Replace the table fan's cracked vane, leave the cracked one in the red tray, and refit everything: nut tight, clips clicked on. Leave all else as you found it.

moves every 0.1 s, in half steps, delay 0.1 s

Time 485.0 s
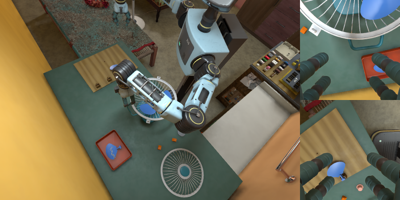C563 R470668474500600500599500511044t519470631i519530631m481530631r481470631e526631524 L488667333500600500541500409056t519536631i519464631m481464631r481536631e553627294

B486504541
B482505553
B478506563
B476507569
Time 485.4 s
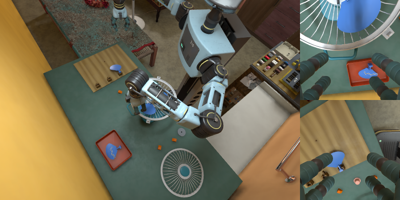C563 R470668459500600500598500522044t519470631i519530631m481530631r481470631e519631515 L504667321500600499551500414056t519536631i519464631m481464631r481536631e572627289

B475506572
L502500502 B475506572
B477506569
B479506561
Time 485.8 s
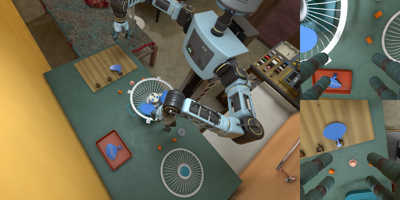C563 R475667430500600500590500543044t519470631i519530631m481530631r481470631e511631495 L537668302500600500569500427056t519536631i519464631m481464631r481536631e611627286

B482505552
B486503540
B492502526
B497501511
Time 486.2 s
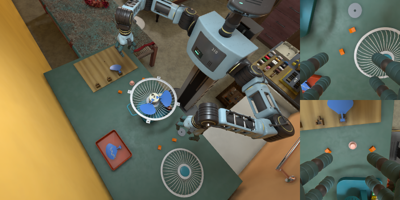C563 R482667409500600500582500557044t519470631i519530631m481530631r481470631e507631480 L565668294500600500579500439056t519536631i519464631m481464631r481536631e639627290

hold
hold
hold
hold
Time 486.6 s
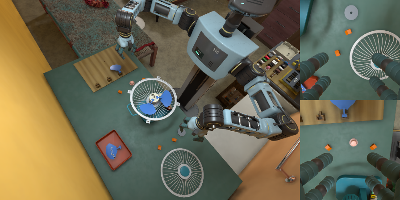C563 R482668407500600500581500558044t519470631i519530631m481530631r481470631e506631478 L567668293500600500581500441056t519536631i519464631m481464631r481536631e642627291

hold
hold
hold
hold
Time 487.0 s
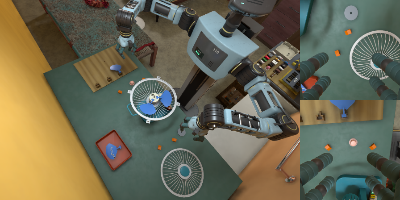C563 R483667407500600500581500558044t519470631i519530631m481530631r481470631e507631478 L568667293500600499581500441056t519536631i519464631m481464631r481536631e643627291

hold
hold
B501496501
B502485502
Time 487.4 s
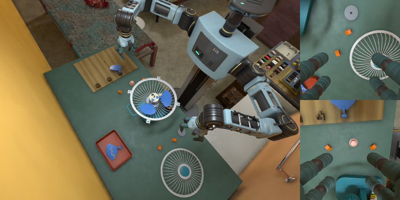C563 R483668407500600500581500558044t519470631i519530631m481530631r481470631e507631478 L567668293500600500581500441056t519536631i519464631m481464631r481536631e643627291

B505472504
B506463505
B506465505
B504477503
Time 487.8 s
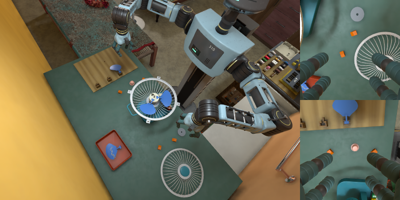C563 R476667413500600500581500559044t519470631i519530631m481530631r481470631e498631484 L562668299500600500581500442056t519536631i519464631m481464631r481536631e636627298

hold
hold
hold
hold
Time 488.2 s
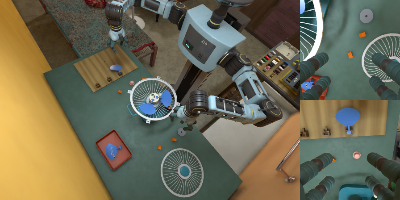C563 R471668417500600500580500559044t519470631i519530631m481530631r481470631e493631487 L557667304500600499582500442056t519536631i519464631m481464631r481536631e633627302

hold
hold
hold
hold
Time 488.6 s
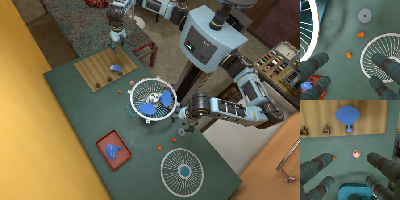C563 R471668417500600500580500559044t519470631i519530631m481530631r481470631e494631487 L557667304500600499582500442056t519536631i519464631m481464631r481536631e633627302

hold
R500514502498500498500t500502500i500496499m500496499r500504499
R493532507494500497500t500509498i500486497m500486497r500514497
R487560511489498493500t500504500i500493499m500493499r500507499
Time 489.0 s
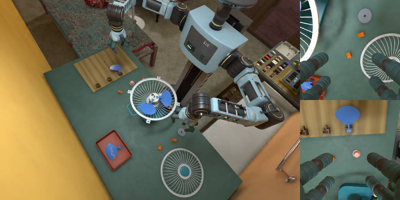C563 R471668416500600500580500560043t519470631i519530631m481530631r481470631e494631488 L558668303500600500582500442056t519536631i519464631m481464631r481536631e633627302

R484582516485498490500t500500501i500502501m500502501r500499501
R482600516482496486500
R480610518480496486500r500495501
R478614519480496486500t500499500
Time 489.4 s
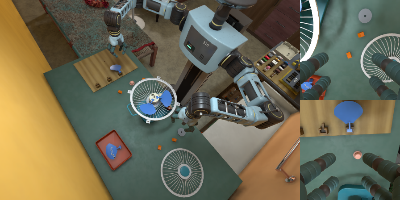C563 R468681418507599492579499561036t519473631i519526631m481526631r481475631e495636492 L558668304500600500582500442056t519536631i519464631m481464631r481536631e633627302

R476616519480496486500i500501500m500501500
R476612519480498486500
R480602516481498488500
R485582514485498492500e500518496
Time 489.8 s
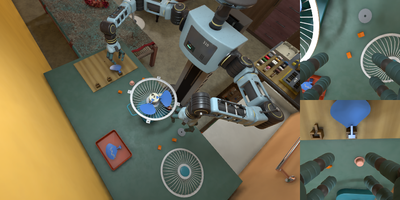C563 R464702421517597481578499563040t519472631i519528631m481528631r481472631e497642495 L558668304500600500582500442056t519536631i519464631m481464631r481536631e633627302

R489558511489498495500
R495532507
hold
hold
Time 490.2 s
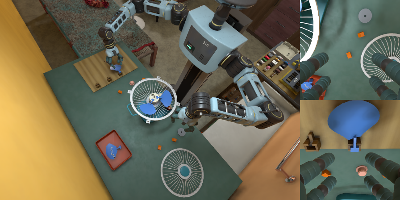C563 R462714422522594474577500564040t519472631i519528631m481528631r481472631e497645495 L558668304500600499582500442056t519536631i519464631m481464631r481536631e633627302

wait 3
R500498500
R500498502
hold
hold
R510508495t500505500i500495500m500494500r500505500
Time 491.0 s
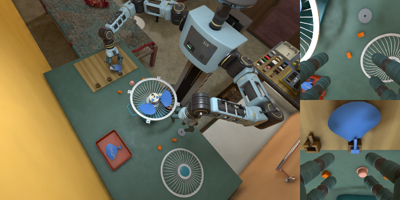C563 R461714423521594474577500564040t519472631i519528631m481528631r481472631e497645495 L558668304500600500582500442056t519536631i519464631m481464631r481536631e633627302

R519520488
R530534481498502498500t500505500i500495500
R538542476t500503499i500496499m500496499r500503499
R538544476t500510497i500486496m500486495r500514496
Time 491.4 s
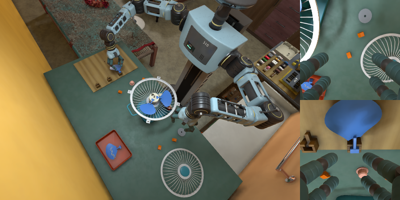C563 R464717421522594474577500563031t519477631i519524631m481523631r481476631e497646494 L558668304500600500582500442056t519536631i519464631m481464631r481536631e633627302

R532540480t500503499i500495499m500494499r500505499
R523534487t500508498i500488496m500488496r500512497
R513530493t500496502i500505502m500506502r500495502
R506526497i500506502r500494502
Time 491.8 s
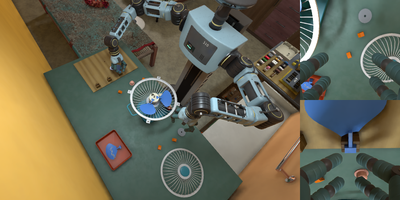C563 R469725417522594473578500563016t519483629i519515629m481514629r481485629e497648493 L558668303500600500582500442056t519536631i519464631m481464631r481536631e633627302

R502522500
R502514502
Rt500499500
hold
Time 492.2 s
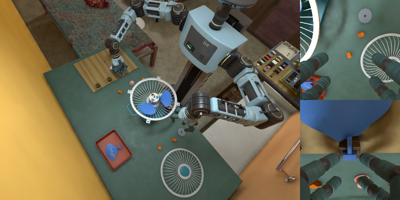C563 R470729417522594473578500563025t519479631i519520631m481520631r481480631e497650492 L558668303500600500582500442056t519536631i519464631m481464631r481536631e633627302

R502500500t500505500i500495500m500496500r500504500
hold
Rt500505500i500495500m500495500r500504500
Rt500503499i500496499m500497499r500503499
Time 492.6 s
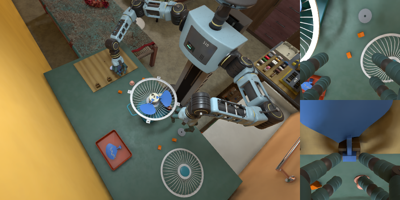C563 R470729417522594473578500563019t519482631i519518631m481518631r481481631e497650492 L558668304500600500582500442056t519536631i519464631m481464631r481536631e633627302

R502498502t500508497i500488496m500488496r500512496
R502494502t500508497
R502492502m500492497r500509497
Rt500510496i500485493m500491496r500509496
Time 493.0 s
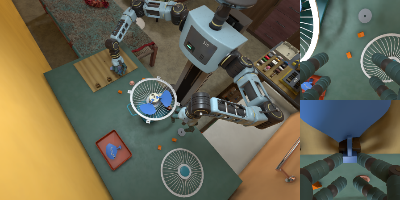C563 R470729417522594473578500563013t519485630i519515631m481509628r481490628e497650492 L558668303500600500582500442056t519536631i519464631m481464631r481536631e633627302

R502494500t500511496i500484493
R502488500t500512496i500483493m500492497r500508497
R502480500i500482492m500492496r500508496
R502472502t500512495m500491496r500509496
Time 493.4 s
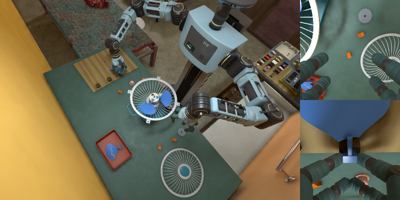C563 R470728417522594473578500563012t519486630i519514630m481506627r481494627e497650492 L558668304500600500582500442056t519536631i519464631m481464631r481536631e633627302

R502466502i500481492
R502462502t500513494i500480491m500490495r500510495
R502462500i500479491m500489495
R502472500i500478490r500511495
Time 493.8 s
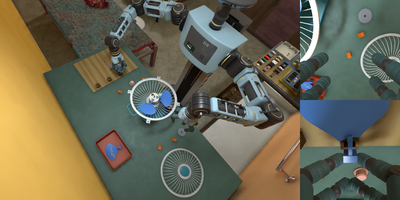C563 R470722417522594473578500563011t519487630i519514630m481506627r481494627e497648494 L558668304500600500582500442056t519536631i519464631m481464631r481536631e633627302

Rt500513494i500477489m500488494r500512494
Rt500514494
Ri500476488m500487493r500513493
hold
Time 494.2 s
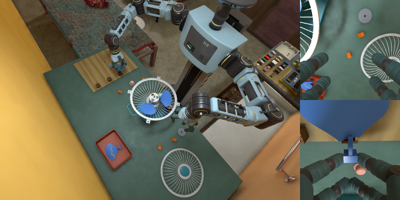C563 R470719417522594473578500563011t519487630i519515631m481505627r481494627e497647494 L558668303500600500582500442056t519536631i519464631m481464631r481536631e633627302

R502496500t500515493i500474487m500486492r500514492 L504500502t500495500i500505500m500505500r500495500
R506482497502500500500t500516493m500485491r500515491 L519502506
R509462491502502502500i500473486r500516491 L535506510t500495500i500505500m500505500r500495500
R516430480504502504500m500484491 L562514515t500495500i500505500m500505500r500495500
R523404473506502503500t500517492i500472485m500484490r500517491e493470495 L583526521t500499500i500502500m500501500r500499500
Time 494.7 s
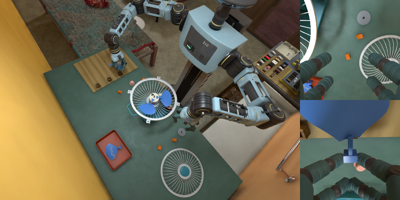C563 R471715416521594474578500562011t519487630i519514631m481505627r481494627e497646494 L561668305500600499582500442047t519531631i519468631m481469631r481532631e635628302

R529386467506502503500t500518491i500471483m500482489r500518489 L593546524t500497500i500506499m500506499r500494499
R530378464508502503500t500520490i500468481m500479487r500521487 L591566524i500503500m500503500r500497500
R532376462508504503500i500467480m500479486r500521486 L575590520t500496499i500506499m500506499r500494499
R532376460508504503500 L556604516t500500501i500500501m500500501r500500501
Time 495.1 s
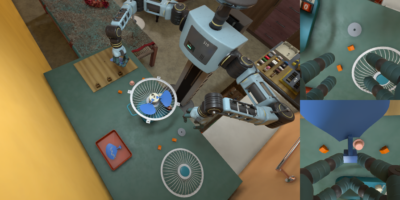C563 R475695410519596478579499561011t519487630i519514630m481505627r481495627e496641493 L576677309499600499582500442039t519528631i519473631m481473631r481527631e650632305

R539384451508504503500 L535614510t500500501m500499500r500501500
R550396438508502503500e477464436 L521618508
R562416423509502505500 L515622504m500499500
R571438412509502505500 L513620505
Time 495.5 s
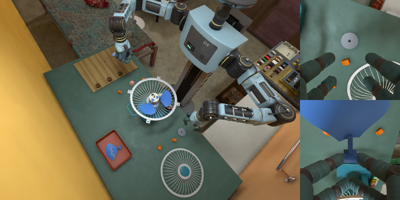C563 R483676401515597482580498559011t519487630i519514630m481505627r481495627e493636485 L582698311500600500582500442039t519528632i519472631m481473631r481527631e658636307

R580464403509504505500 L512616503
R583484398508504503500 L510608503
R583496396506504503500e497480382 L508586503
R583500396506502503500 L506562503e487510495
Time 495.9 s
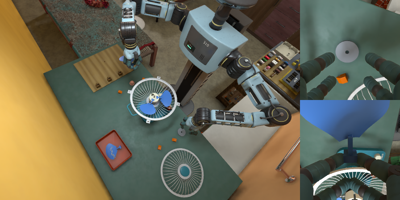C563 R496669383512599488582497557011t519487630i519514630m481505627r481495627e490632468 L584718311500600500582500442039t519528632i519472632m481473631r481528631e657640307

R583502396506504503500 L504534504e487500495
R585502396507504505500 Le492496497
R585504396505504506500
R583504396505502506500
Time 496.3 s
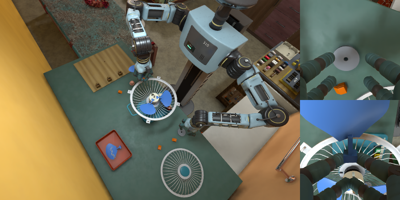C563 R511670365509599493583497556011t519487630i519514630m481505627r481495627e492628446 L585724311500600500582500442039t519528632i519472632m481473631r481528631e655641307

R580510401504502504500
R573518412504502504500
R552530438502502502500
R529538467
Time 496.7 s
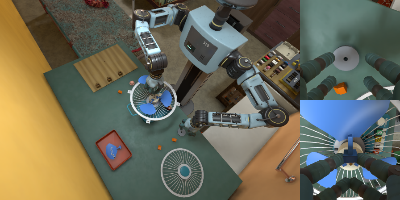C563 R525672348506600497584496554011t519487630i519514630m481505627r481495627e502627426 L585724311500600500582500442039t519528632i519472632m481473631r481528631e655641306

R509530491
R500516500
hold
hold
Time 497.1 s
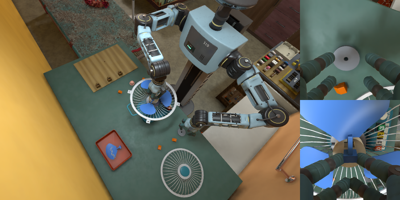C563 R527677345506600497584496554011t519487630i519514630m481505627r481495627e505629421 L584724311500600500582500442039t519528632i519472632m481473631r481528631e655641306

hold
hold
hold
R499498506 L498498504
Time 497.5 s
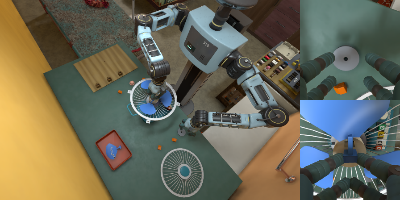C563 R527677345506600496584497554011t519487630i519514630m481505627r481495627e505629421 L585724311500600500582500442039t519528632i519472632m481473631r481528631e655641307

R497500508
R499500506
hold
hold
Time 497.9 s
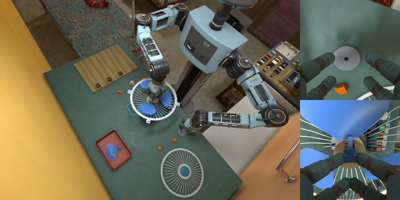C563 R527677345506600496584497554011t519487630i519514630m481505627r481495627e504629422 L584724311500600500582500442039t519528632i519472632m481473631r481528631e655641306

R501512506
R501524506498502500500
R499528508
R499524506e498504500
R501518506
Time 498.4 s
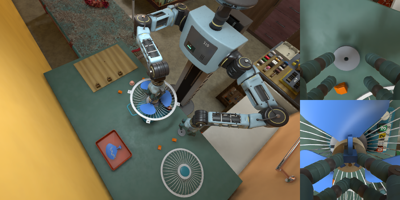C563 R527680346506600496584497554011t519487630i519514630m481505627r481495627e504631422 L584724311500600500582500442039t519528632i519472632m481473631r481528631e655641306

R500514504
hold
R500504504
hold
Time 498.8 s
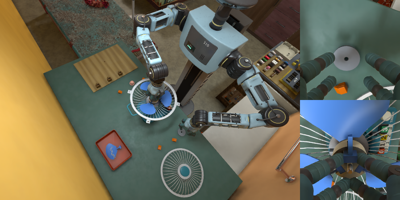C563 R527683346506600496585497553011t519487630i519514630m481505627r481495627e503631423 L584724311500600500582500442039t519528632i519472632m481473631r481528631e655641306

hold
hold
R500500502
R500502502t500515493i500474486m500484490r500516490
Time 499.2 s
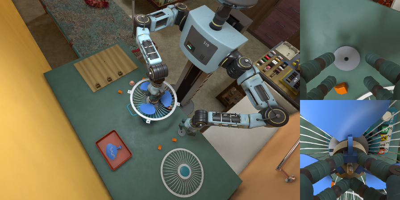C563 R527683346506600495585497553011t519487630i519514630m481505627r481495627e503632423 L584724311500600500582500442039t519528632i519472632m481473631r481528631e655641306

Rt500505498i500491496m500494497r500506497
Rt500499500i500501500m500501500r500499500
Rt500497500i500503500m500503500r500497500
Rt500497500i500503500m500503500
